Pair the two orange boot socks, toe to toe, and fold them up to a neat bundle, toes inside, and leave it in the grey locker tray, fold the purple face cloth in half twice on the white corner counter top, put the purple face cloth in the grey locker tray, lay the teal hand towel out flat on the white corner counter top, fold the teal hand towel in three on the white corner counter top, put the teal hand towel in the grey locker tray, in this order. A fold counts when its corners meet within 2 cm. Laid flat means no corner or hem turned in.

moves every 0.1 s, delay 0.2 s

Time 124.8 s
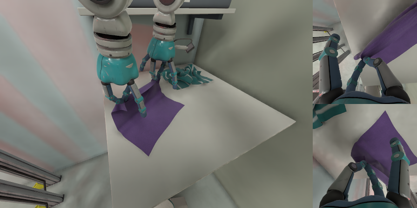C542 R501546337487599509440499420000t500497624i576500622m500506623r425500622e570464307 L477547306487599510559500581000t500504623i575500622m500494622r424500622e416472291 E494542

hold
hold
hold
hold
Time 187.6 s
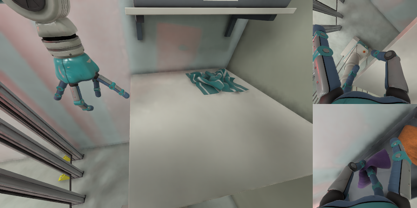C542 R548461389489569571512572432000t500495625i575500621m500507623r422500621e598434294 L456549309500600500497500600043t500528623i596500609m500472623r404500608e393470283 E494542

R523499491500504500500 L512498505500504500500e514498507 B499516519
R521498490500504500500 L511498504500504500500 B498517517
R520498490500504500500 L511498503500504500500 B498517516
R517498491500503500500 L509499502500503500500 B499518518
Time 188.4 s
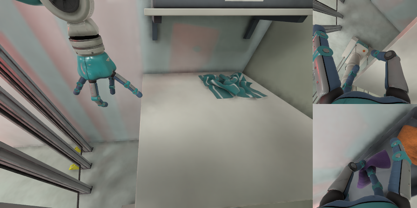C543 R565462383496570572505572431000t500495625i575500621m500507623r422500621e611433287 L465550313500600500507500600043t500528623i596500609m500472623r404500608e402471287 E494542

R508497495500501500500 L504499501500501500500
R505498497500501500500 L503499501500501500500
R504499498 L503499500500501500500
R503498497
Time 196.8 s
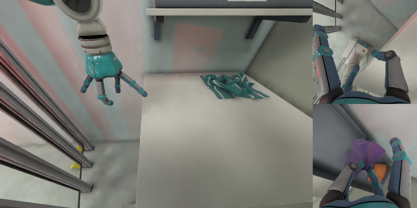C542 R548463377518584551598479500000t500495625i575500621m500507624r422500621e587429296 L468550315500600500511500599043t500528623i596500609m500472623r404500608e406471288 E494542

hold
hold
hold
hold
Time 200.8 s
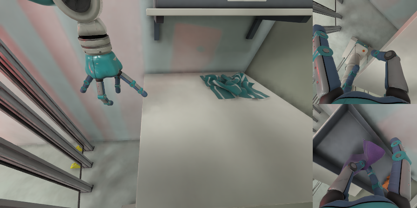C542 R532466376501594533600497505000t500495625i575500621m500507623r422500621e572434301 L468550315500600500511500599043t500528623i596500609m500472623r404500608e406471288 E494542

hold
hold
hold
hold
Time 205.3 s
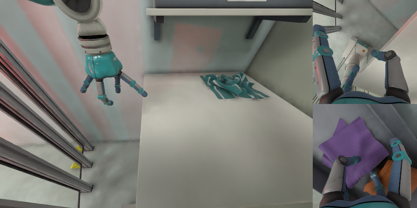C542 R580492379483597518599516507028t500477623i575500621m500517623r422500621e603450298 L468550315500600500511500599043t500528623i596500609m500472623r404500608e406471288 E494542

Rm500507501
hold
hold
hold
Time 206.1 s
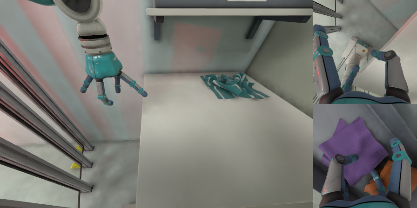C542 R580492379483597518599516507043t500472623i575500621m500527623r422500621e603450298 L468550315500600500511500599043t500528623i596500609m500472623r404500608e406471288 E494542

R499474497503504495500
R496471496503509495500i515500490e498480495
R493477496502516497500t500498500i508500493
R489485497499525501500
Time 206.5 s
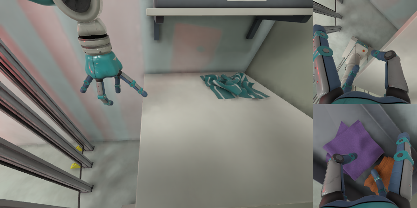C542 R579485378488597521599511503051t500468623i590500614m500532623r408500612e603447297 L468550315500600500511500599043t500528623i596500609m500472623r404500608e405471288 E494542

R486492497497533504500
R484496497496536505500
R483497496496536505500
R483497496497537506500
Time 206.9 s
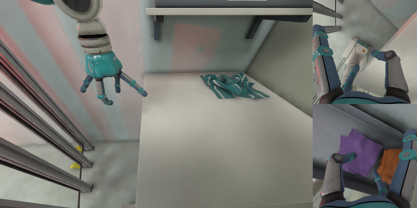C542 R575480377495597522592513464054t500466623i596500609m500533623r404500608e600441297 L468550315500600500511500599043t500528623i596500609m500472623r404500608e405471288 E494542

R483497496497537506500
R483499496496537505500
R483501497496536505500
R481504497495531504500
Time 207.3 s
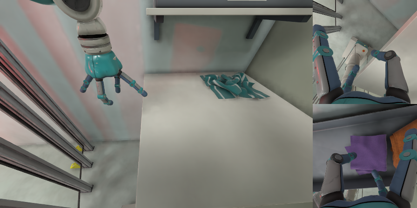C542 R567480376498598518559516421054t500466623i596500608m500533623r404500608e594440299 L468550315500600500511500599043t500528623i596500609m500472623r404500608e405471288 E494542

R480507497494526503500
R479511498493522502500
R481513498493518501500
R489508498496510500500
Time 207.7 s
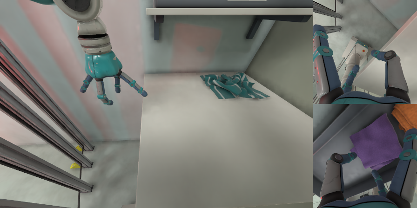C542 R559483375499599511519511402054t500466623i596500608m500533623r404500608e586441302 L468550315500600500511500599043t500528623i596500609m500472623r404500608e405471288 E494542

hold
hold
R500498499500500501500
hold
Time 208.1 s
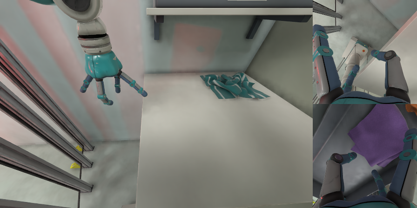C542 R555486375500600505506505400054t500466623i596500608m500533623r404500608e578444304 L468550315500600500511500599043t500528623i596500609m500472623r404500608e405471288 E494542

R500499499500500500500
hold
hold
R499504499498499500500t500497500m500503500
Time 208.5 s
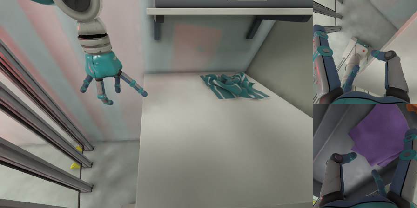C542 R555486375500600505506505400054t500466623i596500608m500533623r404500608e578444304 L468550315500600500511500599043t500528623i596500609m500472623r404500608e406471288 E494542

R499510499497499500500
R498513499496498500500t500498500
R499512500497498500500
R499510499498499499500
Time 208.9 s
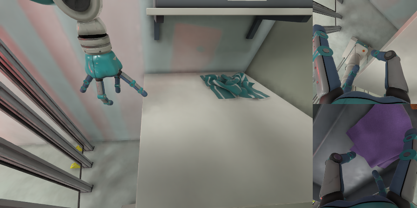C542 R555489375500600502507502400059t500464623i596500608m500536623r404500608e576445304 L468550315500600500511500599043t500528623i596500609m500472623r404500608e406471288 E494542

R500508499
R500506499500500500500
R501506499
hold
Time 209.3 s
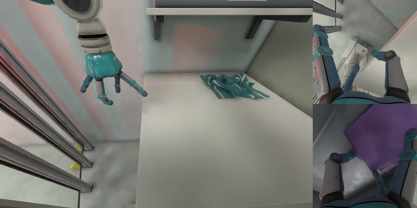C542 R555494375500600499509499400059t500464623i596500608m500536623r404500608e573449305 L468550315500600500511500599043t500528623i596500609m500472623r404500608e406471288 E494542

R500500499
R500500499
hold
hold
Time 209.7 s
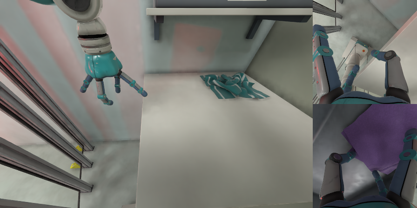C542 R555495375500600499508500400059t500464623i596500608m500536623r404500608e574449305 L468550315500600500511500599043t500528623i596500609m500472623r404500608e406471288 E494542

R500501499
R500502499
hold
R500502500
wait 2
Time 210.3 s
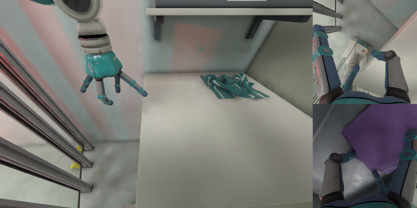C542 R555495375500600499508499400059t500464623i596500608m500535623r404500608e575450306 L468550315500600500511500599043t500528623i596500609m500472623r404500608e406471288 E494542

Rt500496500m500506501
R500501500t500486499m500516500
R501501500t500479499m500523500
Rt500480499m500524499
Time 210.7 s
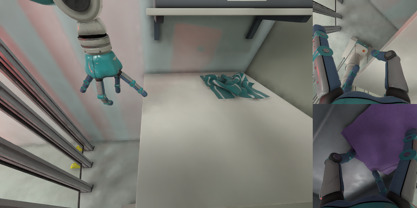C542 R555495375500600499509499400061t500462623i596500608m500536623r404500608e574450306 L468550315500600500511500599043t500528623i596500609m500472623r404500608e406471288 E494542

Rt500490499m500519498
R501500499t500501500m500512498
Rt500507501m500503500
Rt500511501i500500501m500488502r501500501
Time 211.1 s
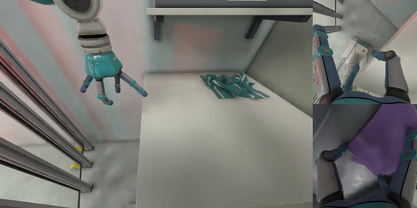C542 R555496375500600499509499400106t500442622i596500608m500561622r404500608e574450306 L468550315500600500511500599043t500528623i596500609m500472623r404500608e406471288 E494542

R501499499t500516500i498500502m500475501r503500503
R502499499t500524497i496500504m500462497r505500504
Rt500527494i495500504m500456491r505500504
Rt500518496i495500504m500472493r505500504
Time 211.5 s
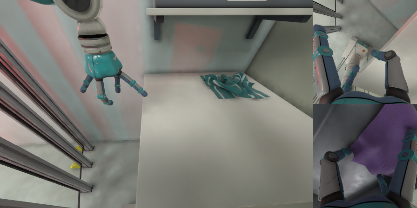C542 R555495375500600499509499400080t500456623i595500609m500550623r405500610e575450306 L468550315500600500511500599043t500528623i596500609m500472623r404500608e406471288 E494542

R501499499t500515497i495500504m500484495r505500504
Rt500507500i495500504m500498501r506500504
Rt500502502i494500504m500503504r506500504
Rt500499503i494500504m500505504r506500504
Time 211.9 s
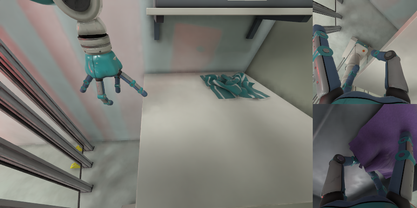C542 R556496375500600499508499400021t500481618i590500614m500515616r411500615e575450305 L468550315500600500511500599043t500528623i596500609m500472623r404500608e406471288 E494542

Rm500504503r506500503
Rt500501502m500502502r503500502
Ri500500499m500502502r499500499
Rt500500501i503500498m500502502r495500497
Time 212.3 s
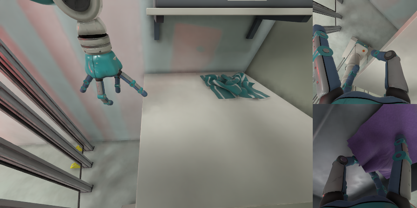C542 R556496375500600499508499400025t500481621i584500618m500519620r419500619e576450305 L468550315500600500511500599043t500528623i596500609m500472623r404500608e406471288 E494542

Ri504500497m500503502r494500496
Rt500491502i506500496m500510503r493500496
Rt500475502i508500494m500525503r492500494
Rt500467501i509500493m500534502r491500493
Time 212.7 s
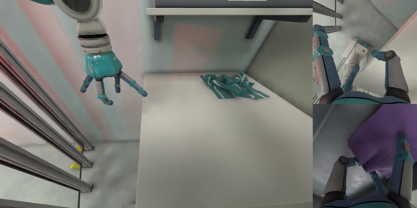C542 R556496375500600500508500400025t500481622i586500616m500520621r414500616e576450305 L468550315500600500511500599043t500528623i596500609m500472623r404500608e406471288 E494542

Rt500470499m500532500r496500496
Rm500528498r494500495
Rt500494499m500521497r497500497
Ri501500499m500514497r497500497
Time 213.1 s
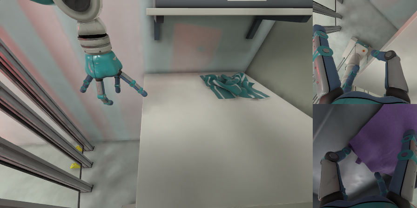C542 R556495375500600499509499400089t500447624i595500610m500549624r407500612e575449305 L468550315500600500511500599043t500528623i596500609m500472623r404500608e406471288 E494542

Rr497500497
Rt500501500m500501500r498500498
Rm500492502r498500498
Rm500490502
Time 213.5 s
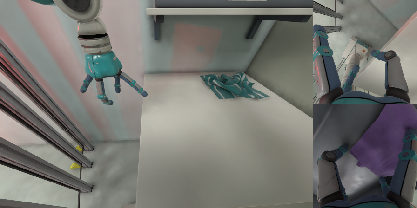C542 R556496375500600500509500400109t500444623i596500608m500565621r407500611e575450305 L468550315500600500511500599043t500528623i596500609m500472623r404500608e406471288 E494542

Rm500492502r498500498
Rm500495501r498500498
Rt500501500m500495501r496500496
Rt500501500m500495501
Rm500495501
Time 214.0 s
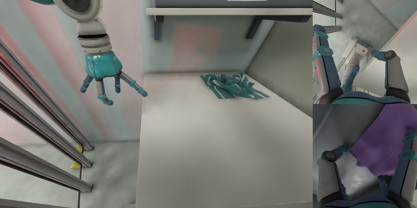C542 R556496375500600499508499400100t500445623i596500608m500558623r408500613e576450305 L468550315500600500511500599043t500528623i596500609m500472623r404500608e406471288 E494542

Rm500495501
hold
R500499500
R500496500t500499500
R500493500m500496501
R500491500m500498500
R500490499m500501500
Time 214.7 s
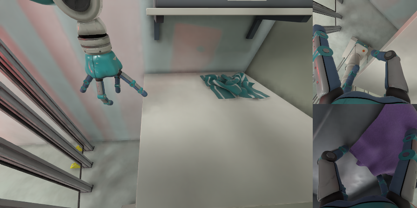C542 R556495375500600499509499400096t500445623i596500608m500554623r408500612e575449305 L468550315500600500511500599043t500528623i596500609m500472623r404500608e405471288 E494542

R500493499m500503499
R500496499
hold
hold
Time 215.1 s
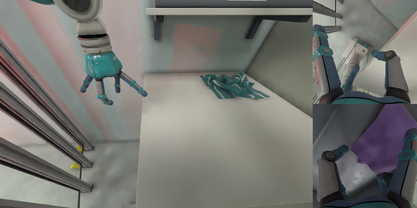C542 R556492375500600499508499400097t500444623i596500608m500555623r408500612e574448305 L468550315500600500511500599043t500528623i596500609m500472623r404500608e406471288 E494542

R500495498t500510500m500491500
R500492497t500513500m500487500
R500491495500499500500m500487500
R500493493500498499500t500506500m500490500
R500495492500496499500t500503500m500495500
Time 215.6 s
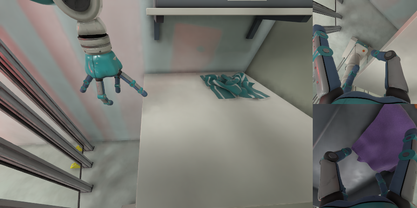C542 R556491374500600500509500400079t500454623i596500608m500546623r408500612e574447305 L468550315500600500511500599043t500528623i596500609m500472623r404500608e406471288 E494542

R500497492500495499500t500503500m500496500
R499497493500495498500t500501500m500499500
R499498493500495498500t500506499i499500501m500491499r497500497
R499498492500495499500t500503500i501500500m500499500r496500496
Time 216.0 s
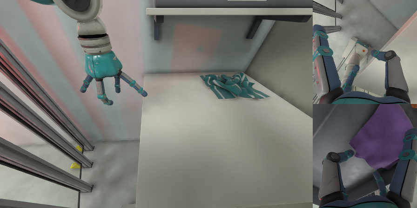C542 R555489371502600500515499401067t500459623i596500608m500539623r408500612e579445304 L468550315500600500511500599043t500528623i596500609m500472623r404500608e405471288 E494542

R500498492500495499500t500506499i499500501m500492499r497500497
R500499492500496498500t500499501i500500501m500503501
R499501493500496498500i500500499
R499503495i501500499
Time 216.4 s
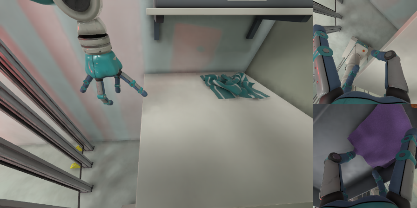C542 R555489368504600500522499402057t500464623i596500609m500534622r408500612e583444303 L468550315500600500511500599043t500528623i596500609m500472623r404500608e405471288 E494542

R500505497500499500500m500502500
R500504499
hold
hold
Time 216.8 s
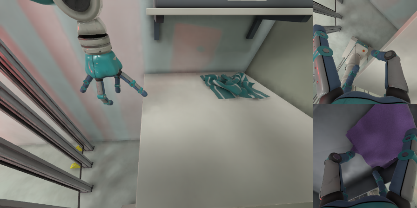C542 R555491367506600500525498403063t500462624i596500608m500538623r408500612e585444303 L468550315500600500511500599043t500528623i596500609m500472623r404500608e405471288 E494542

hold
R501501500
R501504501
R501505500
R500505499
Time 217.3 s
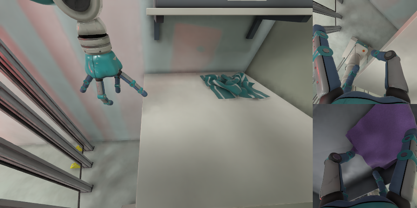C542 R555492367506600500525498403063t500462624i596500609m500538623r408500612e585444303 L468550315500600500511500599043t500528623i596500609m500472623r404500608e405471288 E494542

R500505499
R500504499
R500502499
hold
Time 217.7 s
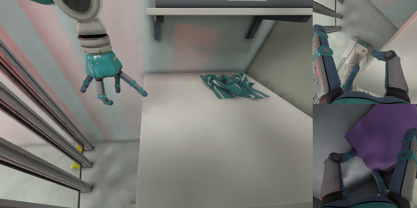C542 R555495368506600500525498403063t500462624i596500609m500538623r408500612e585445303 L468550315500600500511500599043t500528623i596500609m500472623r404500608e405471288 E494542

hold
R500500500t500492500m500507500
R500500501t500491499m500508500
R500500501t500491499
R500500501t500494499m500505500
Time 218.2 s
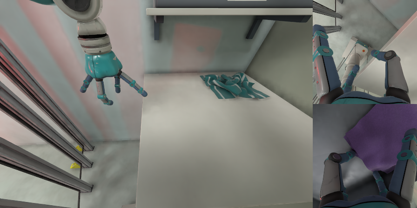C542 R555495368505600500525499403065t500461623i596500609m500539623r408500612e585446303 L468550315500600500511500599043t500528623i596500609m500472623r404500608e406471288 E494542

R500500501t500496500
R500500502t500498500m500503500
R501500502
R501500502t500503501m500495500r496500496
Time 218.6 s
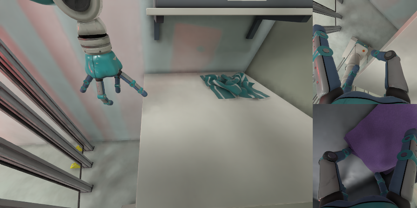C542 R555495369506600500525498403080t500452622i596500609m500545623r408500612e584446304 L468550315500600500511500599043t500528623i596500609m500472623r404500608e406471288 E494542

Rt500509500i497500502m500487499r497500498
Rt500514499i495500504m500480497r501500500
Rt500514498i495500504m500482497r503500503
Rt500510499i495500504m500489498r505500504
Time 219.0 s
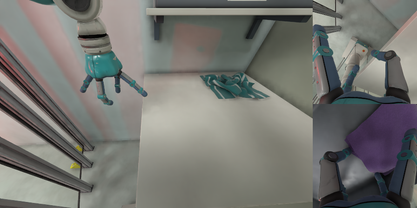C542 R555495370505600500525499403076t500454623i595500609m500543623r408500612e582447304 L468550315500600500511500599043t500528623i596500609m500472623r404500608e406471288 E494542

Rt500506500i495500504m500496500r506500504
Ri494500504m500499501
Ri494500504m500501502r501500501
Rt500500501i497500502r501500500
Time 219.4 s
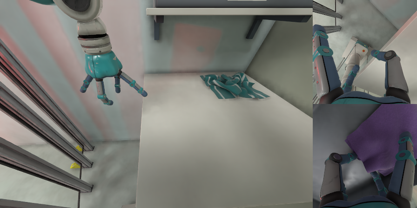C542 R555496370506600500525499403045t500468621i589500614m500526620r412500615e583447304 L468550315500600500511500599043t500528623i596500609m500472623r404500608e406471288 E494542

Ri501500499r499500499
Rt500491501i504500497m500506501r496500496
Rt500488501i511500492m500513501r490500492
Ri511500491m500513501r489500491
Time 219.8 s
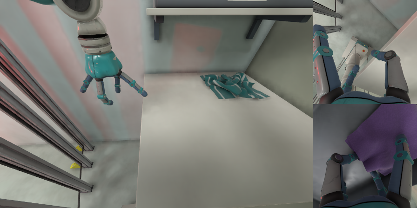C542 R555495370506600500525499403044t500469622i585500617m500526622r415500617e583447304 L468550315500600500511500599043t500528623i596500609m500472623r404500608e406471288 E494542

Rt500493501m500513501
R500500499i505500495
Ri505500495
Rm500503500
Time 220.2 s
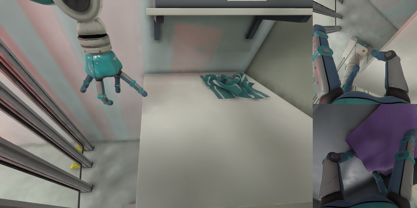C542 R555495370506600500525499403065t500459623i595500610m500538623r404500608e583447304 L468550315500600500511500599043t500528623i596500609m500472623r404500608e406471288 E494542

Ri505500495
hold
hold
Rt500484500m500507500
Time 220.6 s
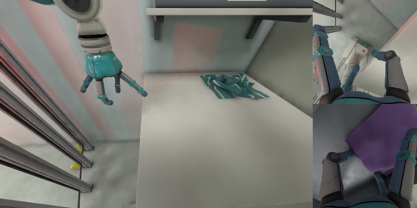C542 R555495370506600500525499403070t500459623i598500607m500542623r403500607e583447304 L468550315500600500511500599043t500528623i596500609m500472623r404500608e406471288 E494542

Ri501500499
Rt500485500
Rt500491500
hold
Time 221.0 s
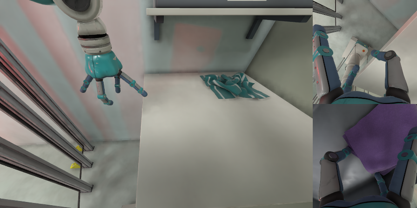C542 R555495370506600500525499403086t500448623i600500605m500547623r403500607e583447304 L468550315500600500511500599043t500528623i596500609m500472623r404500608e406471288 E494542

hold
Ri499500500
hold
Ri498500502
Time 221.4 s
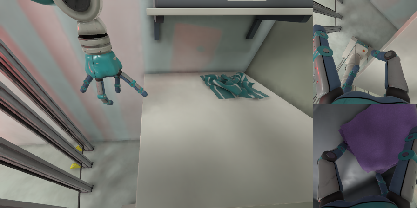C542 R555495370505600500525499403096t500440623i600500605m500549623r403500607e583447304 L468550315500600500511500599043t500528623i596500609m500472623r404500608e406471288 E494542

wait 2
R500495499
R500490499
R500487499
R499487499
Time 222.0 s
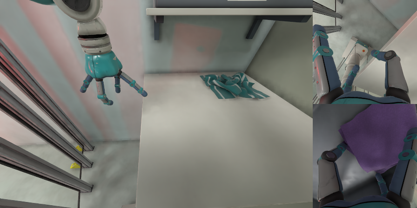C542 R555495370506600500525499403097t500439623i598500607m500549623r403500607e583446304 L468550315500600500511500599043t500528623i596500609m500472623r404500608e405471288 E494542

R500491499
hold
hold
Rt500509500m500494500
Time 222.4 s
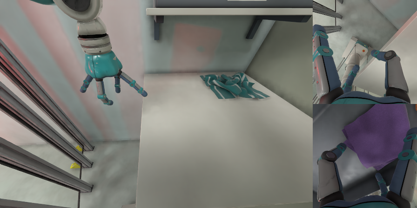C542 R555491370506600500525498403097t500439623i598500607m500549623r403500607e581445304 L468550315500600500511500599043t500528623i596500609m500472623r404500608e406471288 E494542

Rt500518500
hold
hold
hold
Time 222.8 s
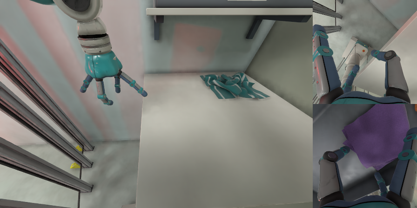C542 R555491370506600500525498403080t500451624i598500607m500544623r403500607e581445304 L468550315500600500511500599043t500528623i596500609m500472623r404500608e406471288 E494542

hold
hold
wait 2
R498498503500503500500
R496499508500507500500
